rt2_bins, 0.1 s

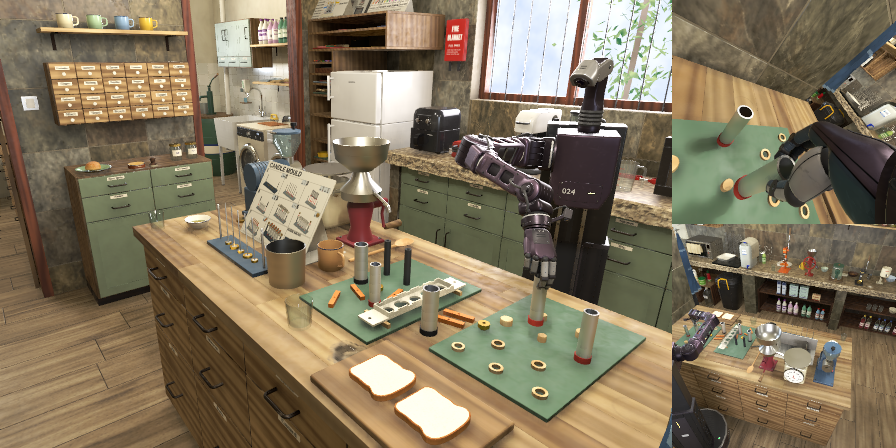R 633 -79 1064, 0 0 -100, 96 29 0, 22, tips 13 21 104, 20 55 105, 5 55 105, -9 34 48, -18 35 43. Base. Camera 1689 -102 1537, -86 -39 -33, -41 91 -1

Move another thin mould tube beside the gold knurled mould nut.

0 134 109 127 128 128 128 235 129 130 126 128 126 127 127 127 127 128 128 128 128 128 128 128 128 128
